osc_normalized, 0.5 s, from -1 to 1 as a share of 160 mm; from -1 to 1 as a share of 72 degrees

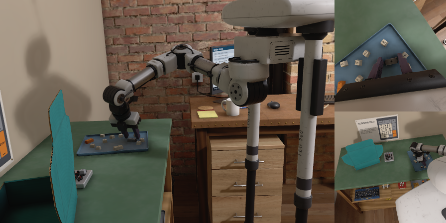R 600 -282 29, -31 -41 -86, -79 61 -1, 41. Base. Camera 832 965 475, -29 -92 -27, -95 31 -5

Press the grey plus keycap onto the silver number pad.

[0.000, 0.000, 0.000, 0.000, 0.000, 0.000, 0.96, 0.000, 0.000, 0.000]
